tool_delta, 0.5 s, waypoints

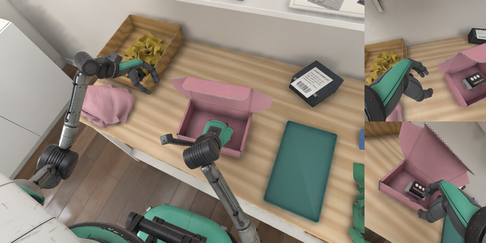R -28 663 257, 0 100 1, 35 0 94, 39, tips 15 21 124, 23 74 125, 6 74 125, -10 40 65, -21 40 59. L -226 592 453, 40 87 -30, -37 -14 -92, 41, tips 15 -19 124, 24 -75 125, 6 -75 126, -10 -40 66, -22 -39 60. Base. Camera 776, -17 88 45, 98 19 0

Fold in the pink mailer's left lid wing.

R500500514500500500488t500507501i500493501m500493501r500500502l500499500 L511459510506539505504t500502500i500498500m500499500r500500500l500500500 B500500500
